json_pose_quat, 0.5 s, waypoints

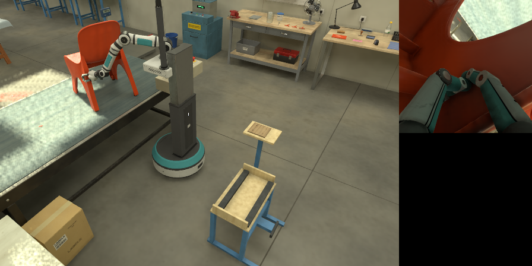R 767 420 604, 92 24 -32, -21 97 13, 20, tips 0 1 135, 6 -5 146, 5 26 140, -9 24 140, -14 -5 136. Base. Camera -1492 1855 1840, 43 -66 -62, -84 -54 0
{"arm": {"position": [0.767, 0.420, 0.604], "rotation": [0.571, -0.048, 0.811, 0.113], "gripper": 0.020, "thumb": [0.000, 0.001, 0.135], "index": [0.006, -0.005, 0.146], "middle": [0.005, 0.026, 0.140], "ring": [-0.009, 0.024, 0.140], "little": [-0.014, -0.005, 0.136]}, "base": [0.000, 0.000, 0.000]}

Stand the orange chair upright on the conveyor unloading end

{"arm": {"position": [0.763, 0.422, 0.587], "rotation": [0.572, -0.058, 0.809, 0.124], "gripper": 0.005, "thumb": [0.000, 0.010, 0.129], "index": [-0.030, 0.010, 0.108], "middle": [0.002, 0.004, 0.129], "ring": [-0.005, 0.006, 0.130], "little": [-0.013, -0.004, 0.136]}, "base": [0.000, -0.001, -0.002]}
